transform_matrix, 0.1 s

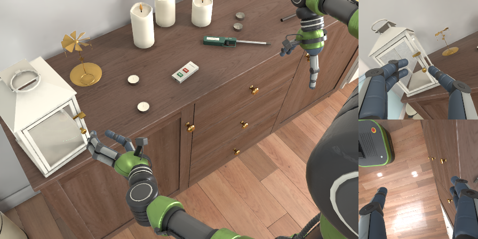R 599 -221 125, 0 0 -100, 100 0 0, 126, tips 0 -75 146, 12 74 147, -12 74 147. L 560 405 152, 90 43 1, 35 -72 -60, 40, tips 0 29 146, 12 -29 146, -12 -28 146. Camera 43 408 925, 52 -22 -82, -37 -93 1
right matrix: 0.000 1.000 -0.002 0.599 1.000 0.000 0.000 -0.221 0.000 -0.002 -1.000 0.125; gripper: 0.126; thumb: 0.000 -0.075 0.146; index: 0.012 0.074 0.147; middle: -0.012 0.074 0.147
left matrix: 0.247 0.351 0.903 0.560 -0.548 -0.718 0.429 0.405 0.799 -0.601 0.015 0.152; gripper: 0.040; thumb: 0.000 0.029 0.146; index: 0.012 -0.029 0.146; middle: -0.012 -0.028 0.146

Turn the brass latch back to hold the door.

right matrix: 0.000 1.000 -0.001 0.599 1.000 0.000 0.000 -0.221 0.000 -0.001 -1.000 0.125
left matrix: 0.245 0.353 0.903 0.550 -0.548 -0.718 0.429 0.401 0.799 -0.601 0.017 0.152; gripper: 0.041; middle: -0.012 -0.028 0.147
